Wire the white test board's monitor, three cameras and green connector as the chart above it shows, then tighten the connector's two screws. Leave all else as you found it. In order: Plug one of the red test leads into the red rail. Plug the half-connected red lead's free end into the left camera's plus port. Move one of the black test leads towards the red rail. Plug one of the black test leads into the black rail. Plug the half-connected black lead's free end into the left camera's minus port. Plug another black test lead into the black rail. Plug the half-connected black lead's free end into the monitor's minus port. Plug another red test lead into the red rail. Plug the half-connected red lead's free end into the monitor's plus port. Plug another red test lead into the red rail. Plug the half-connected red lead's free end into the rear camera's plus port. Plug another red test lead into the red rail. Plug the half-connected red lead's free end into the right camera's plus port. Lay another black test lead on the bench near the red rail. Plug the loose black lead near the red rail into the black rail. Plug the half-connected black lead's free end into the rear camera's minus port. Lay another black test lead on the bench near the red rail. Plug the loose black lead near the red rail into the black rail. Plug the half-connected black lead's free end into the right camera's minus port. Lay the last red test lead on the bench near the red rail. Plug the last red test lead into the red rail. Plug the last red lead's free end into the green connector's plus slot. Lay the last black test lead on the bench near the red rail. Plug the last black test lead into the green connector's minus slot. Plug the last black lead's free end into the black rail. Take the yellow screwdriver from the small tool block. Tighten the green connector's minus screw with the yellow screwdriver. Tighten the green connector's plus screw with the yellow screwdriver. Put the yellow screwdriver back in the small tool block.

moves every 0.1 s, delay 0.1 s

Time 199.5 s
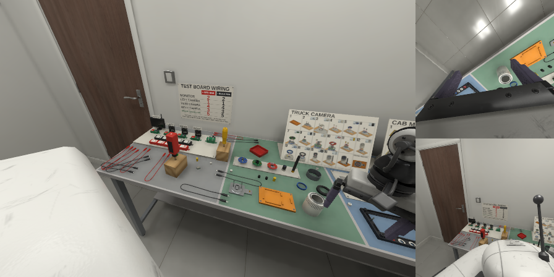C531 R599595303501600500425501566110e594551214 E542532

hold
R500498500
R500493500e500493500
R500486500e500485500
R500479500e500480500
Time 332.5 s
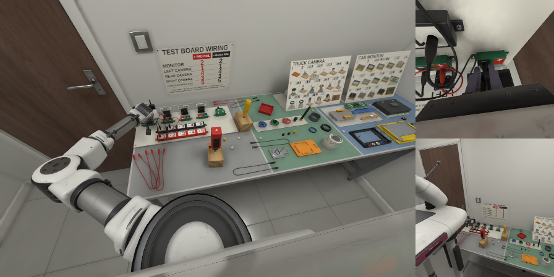C552 R414653405472577557410500456019e417584285 E489552

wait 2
R503490494
R506478488e494483488
R506464486e493475486
R506455486499501500503
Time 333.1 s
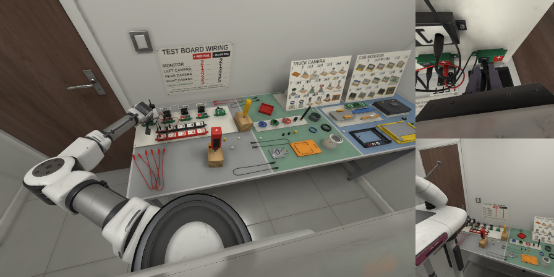C552 R416648402472577557410500456019e415581283 E489552

R504452488498504499500
R502457489496509498500e497471485
R502473487492517497500
R502489484489523497500
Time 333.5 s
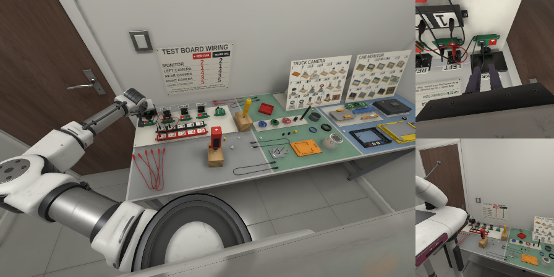C552 R418628397477579557407500462022e413569276 E489552

R501497483488525498500
R501499483487526499500
R502499483487526500500
R503499482487526501500
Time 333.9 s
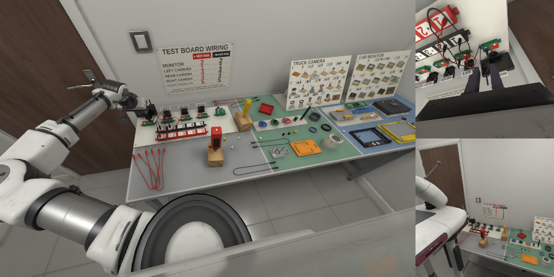C552 R419625389498589546400499498022e412567273 E489552

R502498482487526502500
R502498482488526503500e503495509
R501499482489526505500e504490510
R501499482489526507500
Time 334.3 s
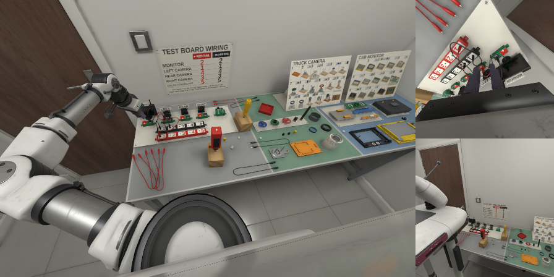C552 R420624381511596527407500537022e413567275 E489552

R502500482489526507500
R501500482490525508500
R501500482491525509500
R501501482492526510500e503487503
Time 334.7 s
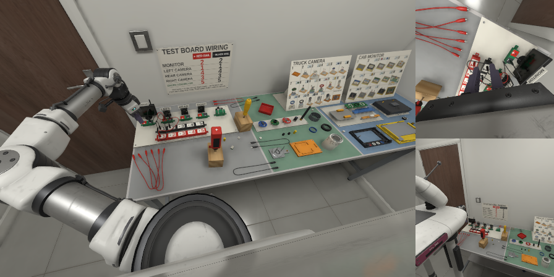C552 R421624372505600506432499573022e415563279 E489552

R502502483493526510500
R502501483494525511500
R501502482495525512500
R501502482496526512500
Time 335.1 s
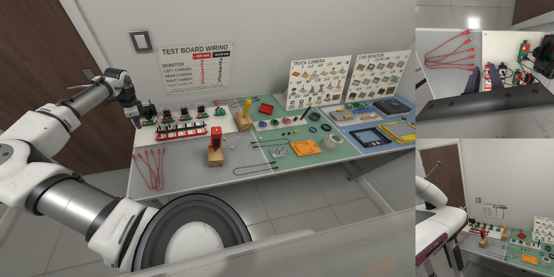C552 R421625366492600497461499592022e415559278 E489552

R501503483497526512500e499487487
R502504483499525512500e499486484
R502504483500525512500e498488480
R502503483501526512500e498489477
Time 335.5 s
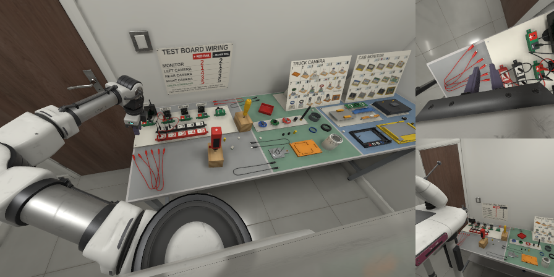C552 R422626358472596500499499600022e415554272 E489552

R502503483502526512500e498490474
R502504483503525511500e497492469
R502505484505525510500e495505466
R502506486506526510500e492516459
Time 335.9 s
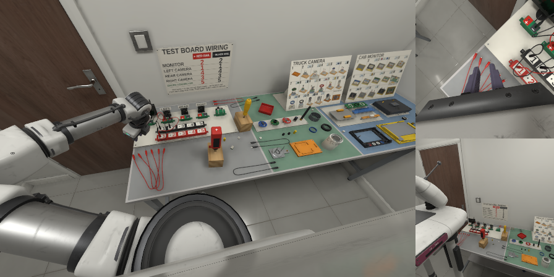C552 R422628351458589517538500593022e414549261 E489552

R502509489507526510500e494517459
R502513491508525510500e497513460
R502518495509525508500
R501523498510525507500
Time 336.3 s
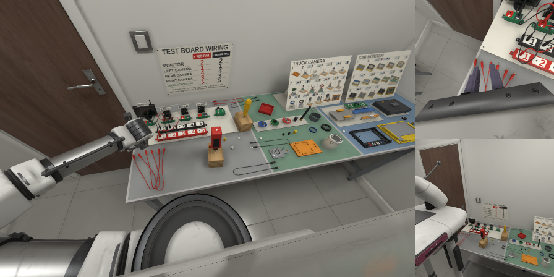C552 R423632345456579543570500571022e412556244 E489552

R501529499510523506500
R502533500508520505500
R501530500505512502500
R501524500502505500500
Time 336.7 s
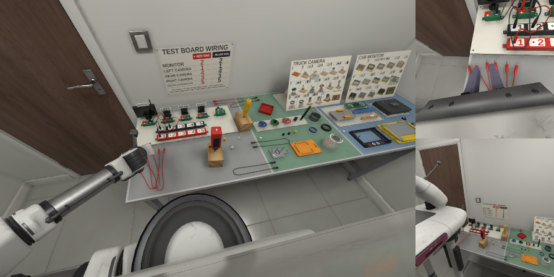C552 R423644345468568566590500543022e412568229 E489552

R500514500501501500500
hold
hold
hold
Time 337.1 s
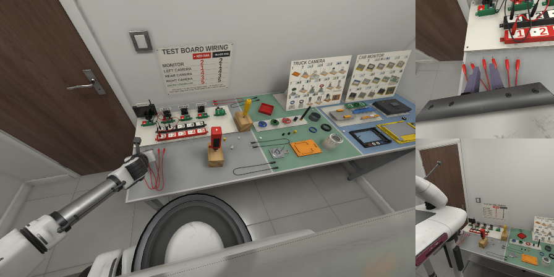C552 R423651345471567569592500539022e412575227 E489552

R496504506
R493510513
R491515517
R491517517
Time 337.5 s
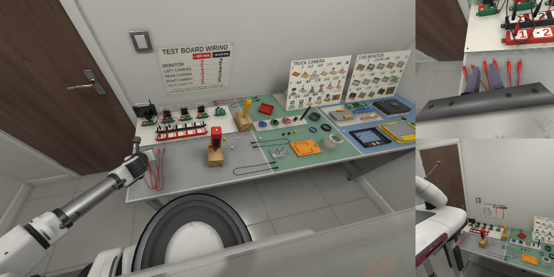C552 R422653348471567569592500539022e411576230 E489552

R494516512
R497514506
R499510502
R500506500
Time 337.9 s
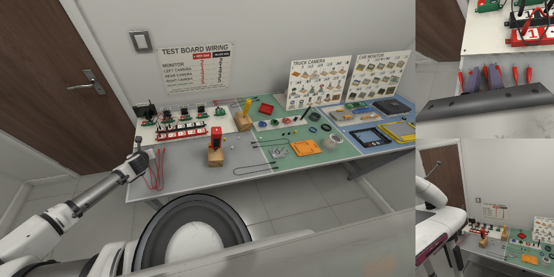C552 R419659353471567569592500539022e410582235 E489552

R500504500
R500504500
hold
hold
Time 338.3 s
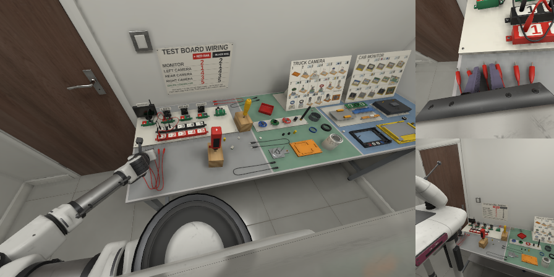C552 R419662353471567569592500539022e410584236 E489552

R500500500500500500478
hold
R500500501
hold
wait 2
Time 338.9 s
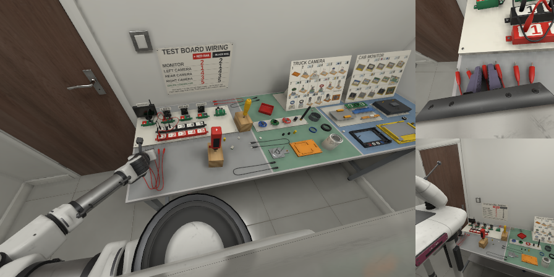C552 R419662354471566569592500539009e410584236 E489552

hold
hold
R500488500499500500500e499489499
R499475500498499499500
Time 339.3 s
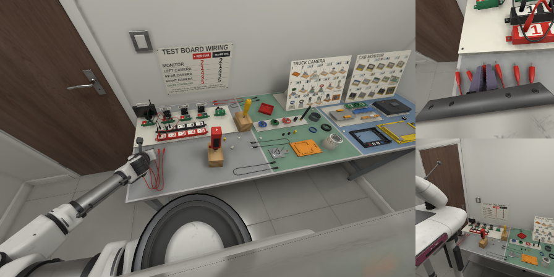C552 R419661353471567569592500539008e410584236 E489552

R497463500494495497500
R497456501489491495500e501438523
R496450501485486493500e508429531
R495447502483483490500e510444527
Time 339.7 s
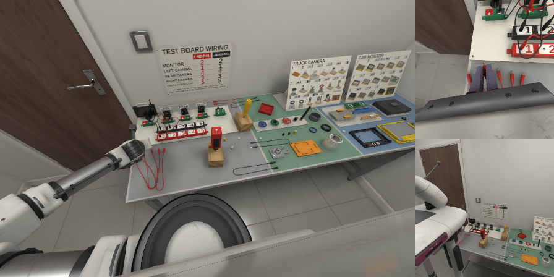C552 R418644354469576557588500548008e410566241 E489552

R496446502482482488500e507471521
R496446502482482486500e504486520
R497446502483482485500e502495522
R497446502485482484500e503495525
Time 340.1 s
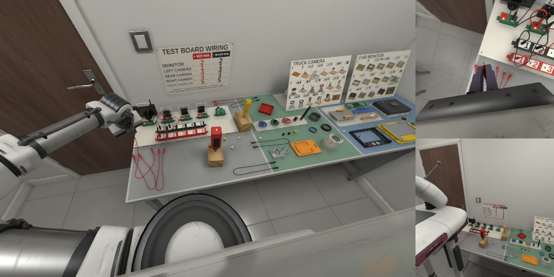C552 R417620354473592528572500570008e413550250 E489552

R497446502486482483500e505491527
R496445502487482482500e504497530
R497446502488482482500e505498530
R497448502489482481500e508493530
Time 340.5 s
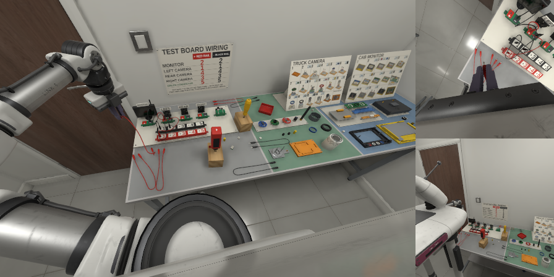C552 R416596355495600504551499586008e415547261 E489552

R497448502491483481500e511488528
R499450500492483481500
R510458492494486484500
R523468483496488488500
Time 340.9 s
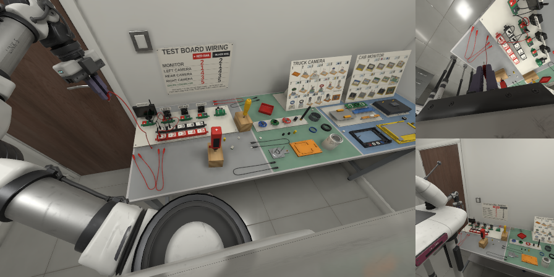C552 R416574355524597494528499596008e419544273 E489552

R529479477498487493500e497490472
R531488476500485497500e497488463
R531494477500484499500e499489461
R531497477500484499500e497498464
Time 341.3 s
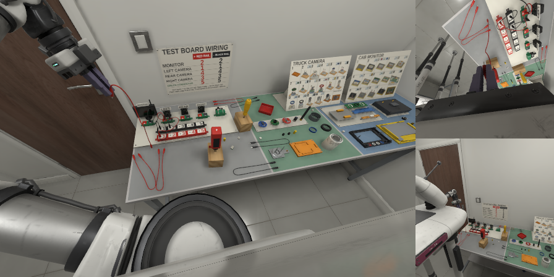C552 R429566346533594498508500600008e418539264 E489552

R531500477500484499500e495506467
R531503477500484499500e494511469
R531505478500484499500e494514471
R531508478500484499500e498507469
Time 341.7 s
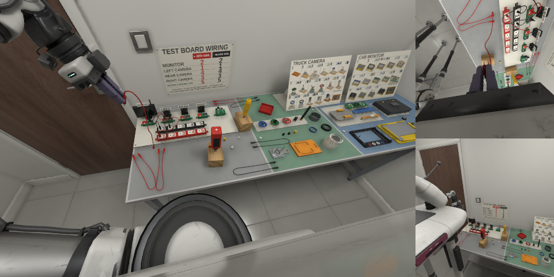C552 R443566335533594506484500599008e417540249 E489552

R531515476500485499500e498512470
R530523478500486499500e495521473
R517534492502483497500e496521478
R503542508503480495500e496521482
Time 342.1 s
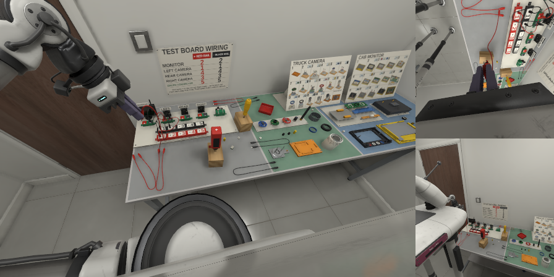C552 R455574326531594513462500592008e415546237 E489552

R496546521504478493500e495522489
R494545530506477492500e495521495
R494541537508477492500e495520501
R494537542509477492500e495517507
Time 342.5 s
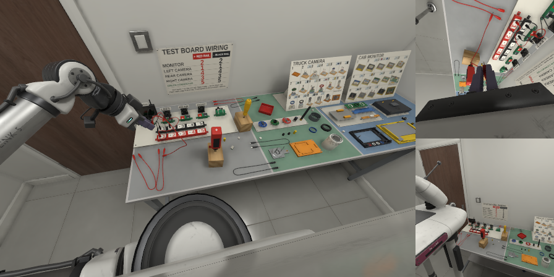C552 R454593337534589530433500574008e413555232 E489552

R495536544509478493500e495514512
R495536544509479495500e495513516
R496538543508483496500e495512521
R496539540507487497500e496511526
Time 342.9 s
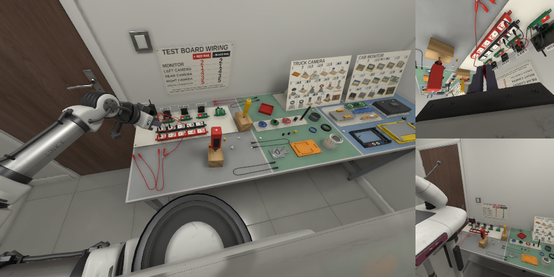C552 R452609356530581551413500550008e411561237 E489552

R496541538505489498500e496514529
R496543535504491499500e497517530
R497543529503494500500e498521527
R498541522503496500500e499522521
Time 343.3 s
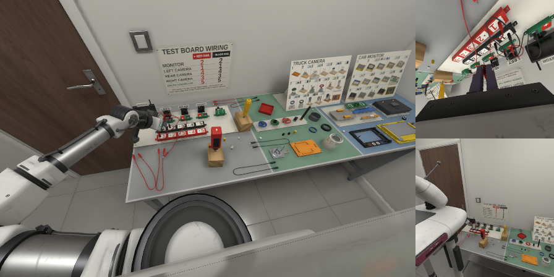C552 R450627371524576560407501536008e409568249 E489552

R499538514502497500500
R499535507501498500500
R499529503
R500523501e501513505
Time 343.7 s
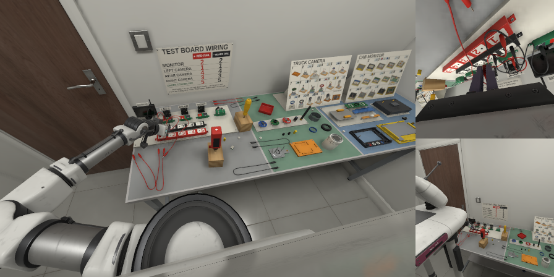C552 R449643377522575563405501533008e409577256 E489552

R500513500e500505501
R500504500e500502500
Re500500500
hold
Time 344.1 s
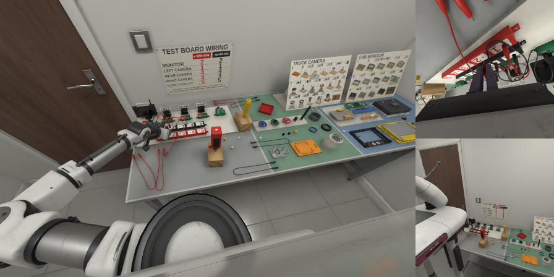C552 R449648377522575563405500532008e409581257 E489552

hold
hold
R500503500
R500507500
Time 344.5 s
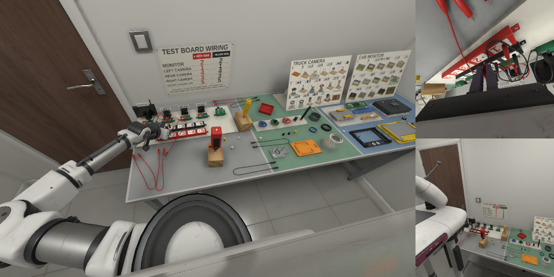C552 R449648377522575563405500532008e409581257 E489552

R500507500
R500506500
R500505500
R500504500
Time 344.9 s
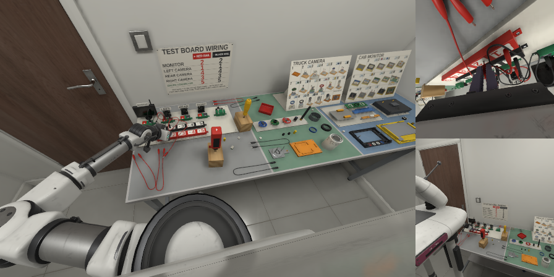C552 R449651377522575563405500533008e409583257 E489552

R500503500
hold
hold
R500503500
R500505501
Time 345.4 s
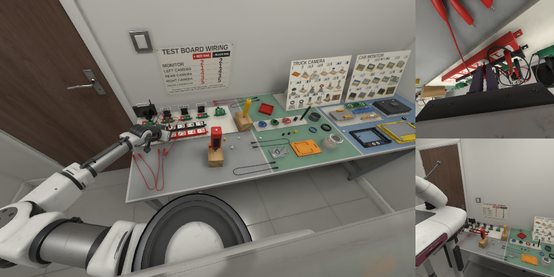C552 R449651377522575563405500532008e409584257 E489552

R500506501
R500507501
R500508500
R500508500
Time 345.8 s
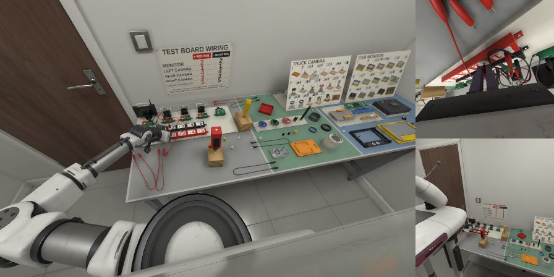C552 R449652377522574563405500533008e409585258 E489552

R500509501
R500510501e500500503
R500510501e500500503
Re500501502
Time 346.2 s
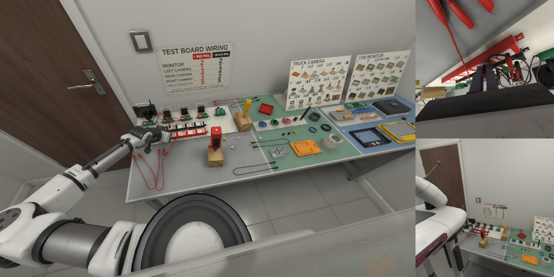C552 R449653377522574564405500532008e410585258 E489552

hold
hold
R500502500
R500498500
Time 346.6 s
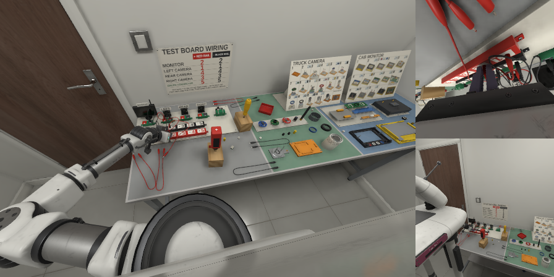C552 R449653377522574564405500532008e409585258 E489552

R500497500
hold
hold
R500498500501500500511
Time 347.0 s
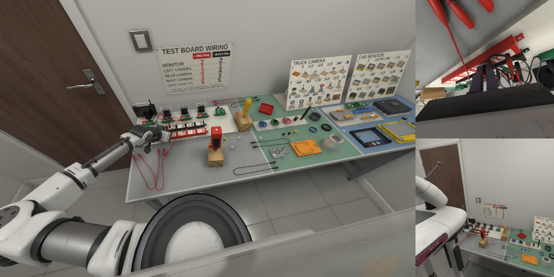C552 R449653377522575562405500532008e410584258 E489552

R500499500
hold
hold
hold
hold
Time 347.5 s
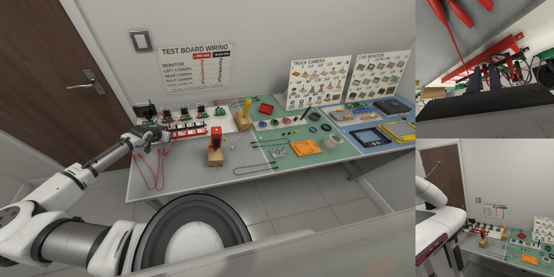C552 R449653377522575563405500532019e410584258 E489552

hold
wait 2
R497491494
R495479488
R494465484e498474481
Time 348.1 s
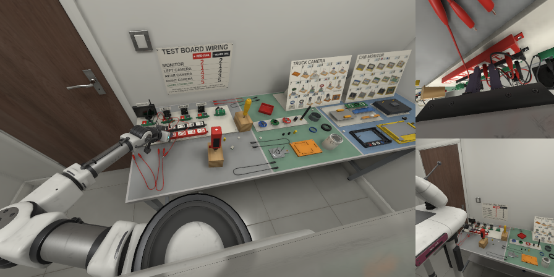C552 R449651376522575563405500532019e409583256 E489552

R495457484499500500496
R497453488496500502500
R499456490492501504500e503460499
R501472488484503507500e506456515
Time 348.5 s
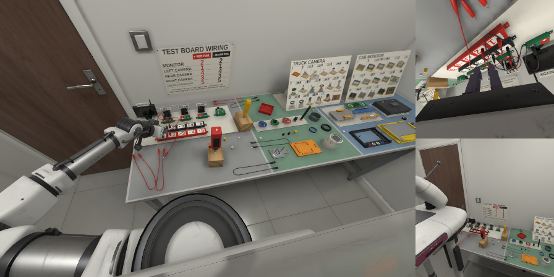C552 R447634370520576561405499532019e409571249 E489552

R503489485477504510500e509458530
R504499485475503511500e512463538
R504504485474503512500e513471541
R504508485474503513500e511489544
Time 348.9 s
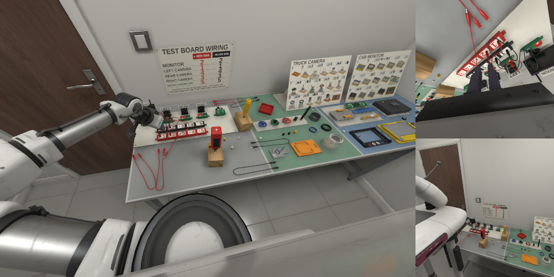C552 R448626363511593535407497537015e413553259 E489552

R503510487475503513500e512496546
R502514489475503514500e514502549
R501517492475503515500e516511552
R501521495475502515500
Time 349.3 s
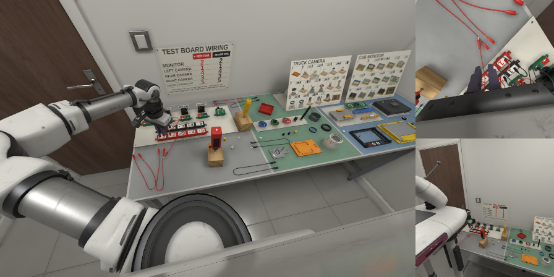C552 R450630357493600498410495543015e418550278 E489552

R500525498476502515500
R499530499478502514500e529514552
R499534499482501512500e528517545
R500530499490501507500e518516528
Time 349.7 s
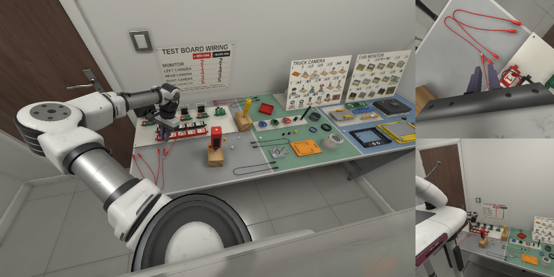C552 R450641356473589464413492548015e428556302 E489552

R500523500496500503500
R499513500
hold
hold
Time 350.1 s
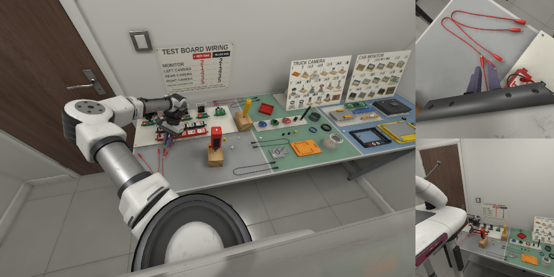C552 R450651356467583456413491549015e433562310 E489552

hold
R498507490501501500500
R496515482
R495520483500501499500
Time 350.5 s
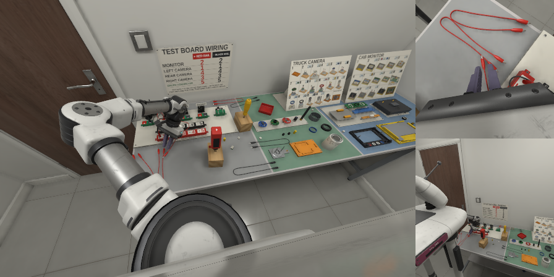C552 R449653353466584457414491549015e432562308 E489552

R496520490
R499514496
R500508499
R500505500
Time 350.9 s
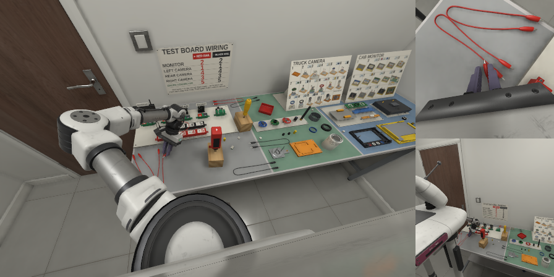C552 R448660349467584457414491550015e430566306 E489552

R500504500
hold
hold
hold
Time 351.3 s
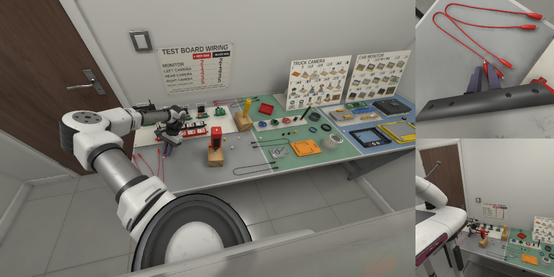C552 R448661349467584457414491550015e430567306 E489552

hold
hold
hold
hold
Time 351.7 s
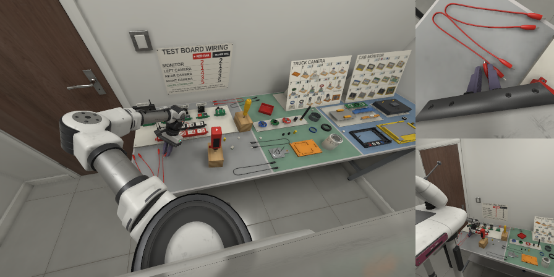C552 R448661349467584457414491550015e430567306 E489552

R499500500
R497500501
hold
hold
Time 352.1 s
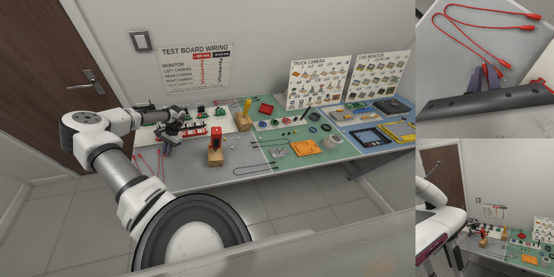C552 R447661350467584457414491550015e430567306 E489552

hold
R500500500500501500485
hold
hold
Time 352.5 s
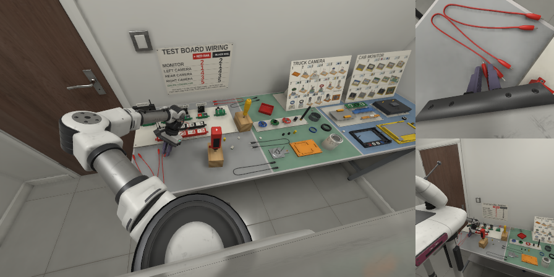C552 R447661350466584457414491551015e430567306 E489552

hold
hold
hold
hold
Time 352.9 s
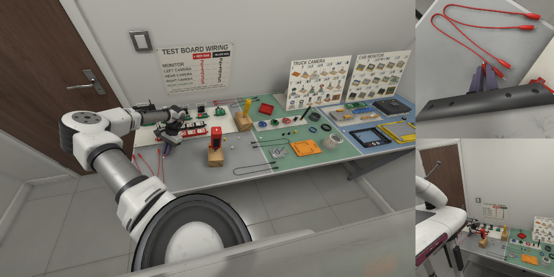C552 R447661350466584457414491551008e430567306 E489552

hold
R500488500e500490498
R500474500501499499500e498479493
R500460500505499497500e493471483
R500452500509499494500e488467472
